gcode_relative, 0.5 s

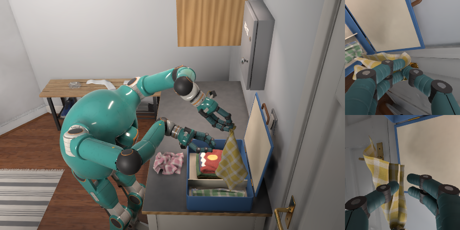R 580 26 292, 97 6 -22, -6 100 1, 12, tips 0 -14 144, 12 15 146, -12 16 146. L 657 9 450, 72 17 -67, 69 -16 70, 0, tips 0 7 146, 12 -4 147, -12 -5 147. Base. Camera 940 -883 1187, -41 69 -59, 88 48 -4

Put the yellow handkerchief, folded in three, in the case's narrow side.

T1 G91 G1 X24.8 Y-2.1 Z-4.2 A0.0 B-2.4 C-0.5 S17.0
T1 M100 (thumb) 0.0 -1.6 0.7
T1 M100 (index) 0.0 1.5 0.9
